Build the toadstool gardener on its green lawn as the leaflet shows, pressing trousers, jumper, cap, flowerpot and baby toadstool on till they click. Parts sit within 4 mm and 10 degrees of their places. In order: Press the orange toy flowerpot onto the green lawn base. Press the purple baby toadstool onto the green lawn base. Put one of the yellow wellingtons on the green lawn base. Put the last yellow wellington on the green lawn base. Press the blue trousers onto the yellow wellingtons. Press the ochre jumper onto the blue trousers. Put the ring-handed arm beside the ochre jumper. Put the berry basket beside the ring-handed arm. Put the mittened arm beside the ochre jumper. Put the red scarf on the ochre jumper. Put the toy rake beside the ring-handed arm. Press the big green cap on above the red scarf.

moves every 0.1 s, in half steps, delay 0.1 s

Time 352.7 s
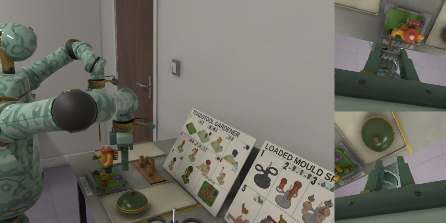C517 R467621481500600500520500402027e452552411 L430608554501600502544501410033e395542616

L491530494
hold
hold
hold
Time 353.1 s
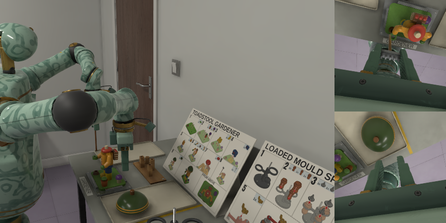C517 R468621481500600500520500402027e452552411 L428614553500600501544501410033e396544616

L496506485
L494514472500498500500
L493516478
L496514491
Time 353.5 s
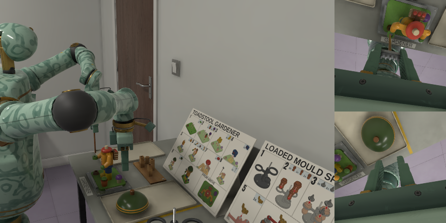C517 R468621480500600500520500402027e452552411 L427616550500600502545501411033e399544613

L498512501
L498512501
L500508500
hold
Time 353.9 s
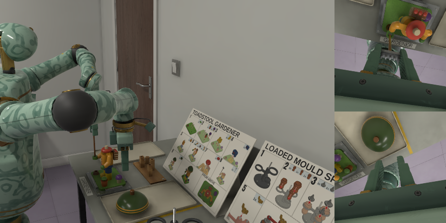C517 R468621481500600500520500402027e452552411 L427618550500600501545501411033e399545613

hold
hold
L497516500
L498536501
L498548501
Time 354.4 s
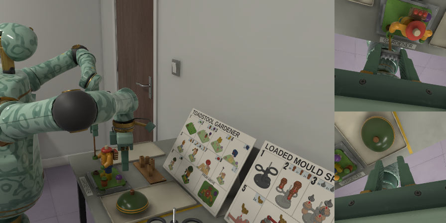C517 R467621481500600500520500402027e452552411 L427621550500600502545501411033e400548614

L500550500499500498500
L498550501
L498544501
L498534501
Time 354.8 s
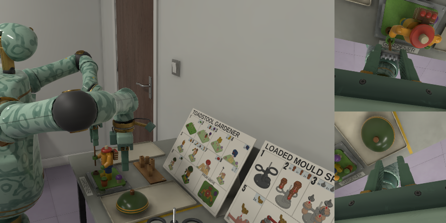C517 R468621481500600500520500402027e452552411 L427630550501600501545501411033e402553614

L500524500
L499520498
L500518500
L498512501
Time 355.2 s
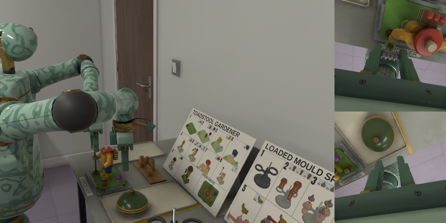C517 R468621481500600500520500402027e452552411 L427637550501600501545501411033e404558614

hold
hold
L499498498
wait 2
L500498500500500500510
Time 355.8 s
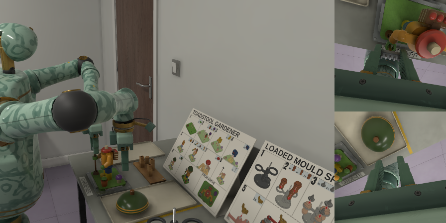C517 R468621481500600500520500402027e452552411 L427638550501600501545501411033e404558614

hold
hold
hold
hold
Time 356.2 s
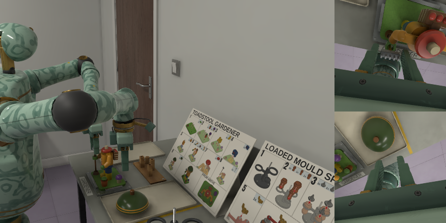C517 R468621481500600500520500402027e452552411 L427638550501600501545501411043e404558614

hold
hold
R507512520500500500503 L498476501
R516528538500500500508 L498450507
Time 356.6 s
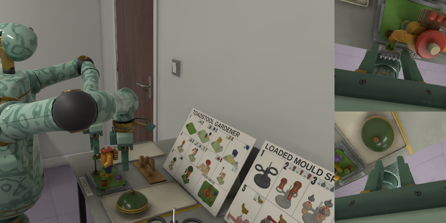C517 R468621481500600500520500402028e453552413 L427638550501600501545501411043e404557614

R524542557 L493442535
R530554567502500499503 L489450566
R531560572 L488462588
R529562566502498499500 L487470600
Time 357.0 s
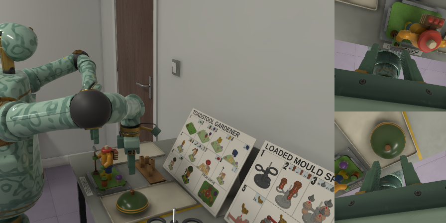C517 R472629491499600500520500402038e459554423 L426627557501600501545500411043e396551620

R521554545 L486478595
R511544524 L487484590
R503524508 L488490581501500502500
L489494576
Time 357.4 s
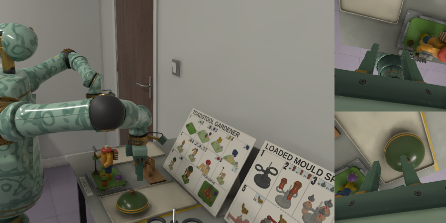C517 R477641501499600500521500402038e464560434 L423622576501600500545500411043e379552632

L488496574
L489498573
L492498566
L492498553
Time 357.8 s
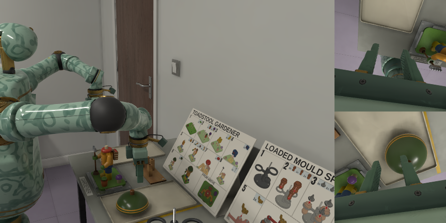C517 R477642501500600500521500402038e464561434 L421621592500600500545500411043e366556638

R500498500 L495498531
L497500510
hold
hold
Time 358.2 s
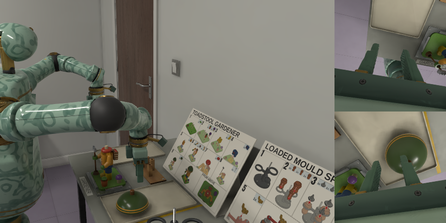C517 R477642501500600500521500402038e464561434 L420621599500600500545500411043e361558640

R492494486
R485488469
R477486452
R474490447497500500500
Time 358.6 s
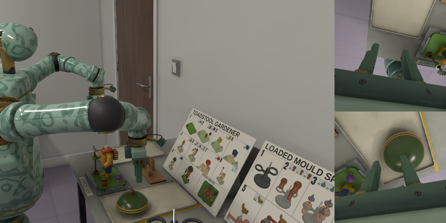C517 R476641498500600500521500402038e463560431 L420621599500600500545500411043e361558640

R481504464
R491516484
R496514495
hold
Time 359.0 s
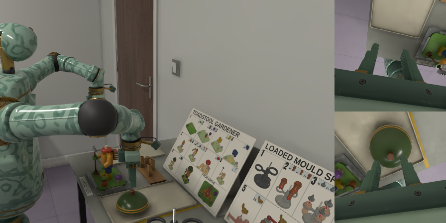C517 R472642491500600499521499402038e461560424 L420621599500600500545500411043e361558640

hold
R498518501e504506505
R498536501503500500500e505514506
R500540500
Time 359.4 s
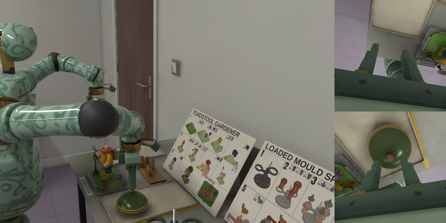C517 R472643491500600499521499402038e461561425 L420621599500600500545500411043e361558640

R499534498
R497522500
R500512500
R500504500
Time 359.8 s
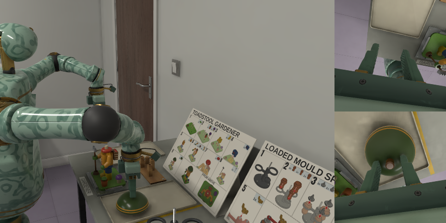C517 R472651491500600500521500402038e462564426 L420621599500600500545500411043e361558640

hold
R499500498500500500462
hold
hold
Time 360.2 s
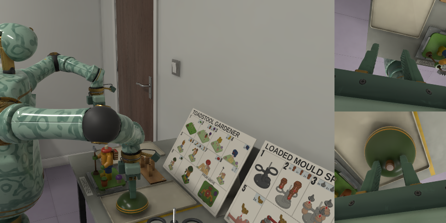C517 R472651491500600500521500402024e462565426 L420621599500600500545500411043e361558640

hold
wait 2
R498476501
R498446504
R491418514500498500500
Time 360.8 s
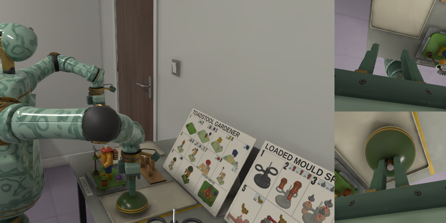C517 R472650491500600500521500402015e462564426 L420621599500600500545500411043e361558640

R482406523
R480400530498496501500
R478396531498494501500
R477398532500494500500
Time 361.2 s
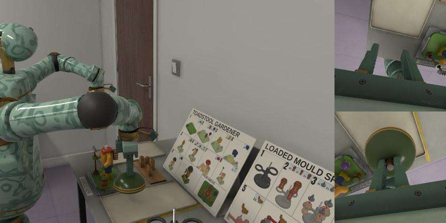C517 R469628496500600500523500403015e460551427 L420621599500600500545500411043e361558640

R476404538500494500500
R466422552500494500500
R454442572500490500500
R446468585501488502500
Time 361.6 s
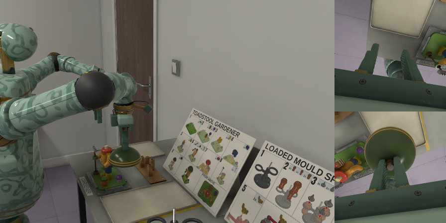C517 R464611503500600500527500404015e459544432 L420621599500600500545500411043e361558640

R442488590501486502500
R443502592501486502500
R442506593503486500500e498494598
R442500590503488500500
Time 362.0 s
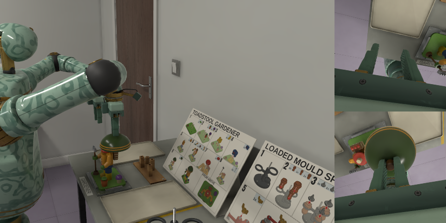C517 R451608524500600499537500407015e460540456 L420621599500600500545500411043e361558640

R444496586502488499500
R459502565502490499500
R475508541
R490506517501498502500
